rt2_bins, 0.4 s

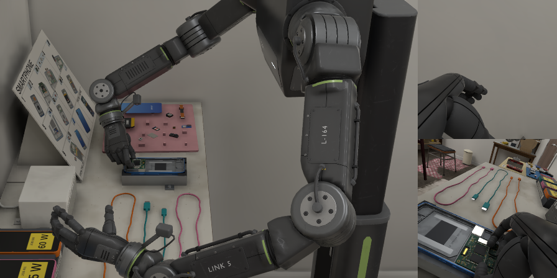R 404 -251 35, -40 5 -91, 12 99 0, 15, tips 14 20 91, 15 58 92, 5 37 57, -8 35 51, -18 34 46. L 511 270 249, 30 -94 17, -91 -34 -23, 81, tips 13 10 103, 18 -89 104, 3 -89 105, -11 -90 102, -24 -88 86. Base. Camera 450 1328 971, -13 -87 -48, -99 14 3

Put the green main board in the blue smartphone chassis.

0 128 128 128 128 128 128 199 128 125 129 128 132 129 128 128 128 128 128 128 128 128 128 128 128 128 128 128 128 0 128 128 128 128 128 128 128 128 128 128 128 128 128 128 128 128 128 128
